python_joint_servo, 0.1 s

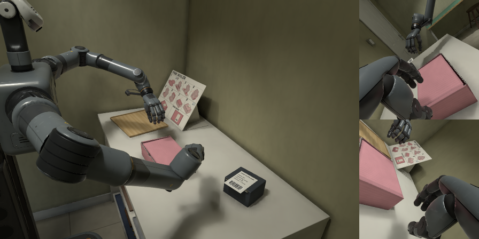R joints 47 93 -80 106 16 23 45, 571 -268 134, 40 27 -88, 43 79 44, 32, tips 17 22 123, 26 71 125, 6 71 125, -15 71 121. L joints 70 76 -75 108 140 -39 -64, 538 105 161, 6 -31 -95, -11 94 -32, 50, tips 17 -14 124, 27 -80 125, 6 -80 125, -16 -80 121. Torso joints 631. Base. Camera 180 -947 681, 39 82 -42, 91 -42 3
right.servo_j([0.817, 1.615, -1.399, 1.856, 0.277, 0.400, 0.787])
right.gripper.move(0.032)
right.move_thumb(0.017, 0.022, 0.123)
right.move_index(0.026, 0.071, 0.125)
right.move_middle(0.006, 0.071, 0.125)
right.move_ring(-0.015, 0.071, 0.121)
left.servo_j([1.224, 1.321, -1.309, 1.886, 2.439, -0.679, -1.125])
left.gripper.move(0.050)
left.move_thumb(0.017, -0.014, 0.124)
left.move_index(0.027, -0.080, 0.125)
left.move_middle(0.006, -0.080, 0.125)
left.move_ring(-0.016, -0.080, 0.121)
torso.move(0.631)
base.move(0.000, 0.000, 0.000)

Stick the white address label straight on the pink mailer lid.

right.servo_j([0.633, 1.623, -1.237, 1.850, 0.534, 0.412, 0.615])
right.move_thumb(0.017, 0.023, 0.123)
right.move_index(0.026, 0.071, 0.124)
left.servo_j([1.332, 1.277, -1.376, 1.853, 2.320, -0.771, -0.989])
left.gripper.move(0.049)
left.move_index(0.026, -0.080, 0.125)
left.move_middle(0.006, -0.081, 0.125)
